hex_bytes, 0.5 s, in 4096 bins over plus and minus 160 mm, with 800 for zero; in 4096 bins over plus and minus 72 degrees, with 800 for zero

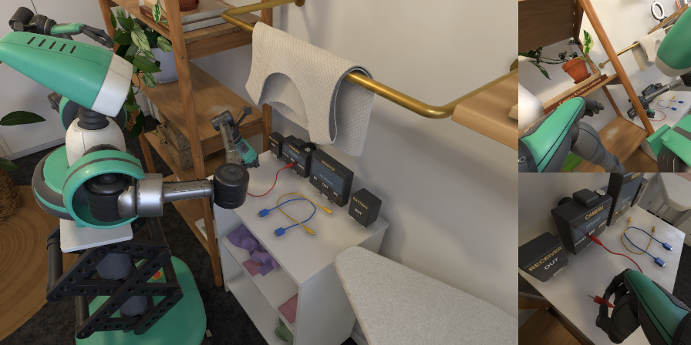R -54 830 1029, -3 91 42, 71 32 -63, 0, tips 18 35 106, 19 55 108, 7 45 63, -10 43 56, -22 42 51. L -537 431 1101, 53 84 -9, -84 51 -20, 96, tips 15 12 123, 21 -106 124, 4 -106 125, -13 -107 122, -28 -104 102. Base. Camera 868, -1 65 76, 100 2 0

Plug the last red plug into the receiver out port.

91D7E089D7CD869932FFF8037D68247F483082280080080080480E7F3800800800800800800800800800000800800800800800800800800800800800800800800800800800800
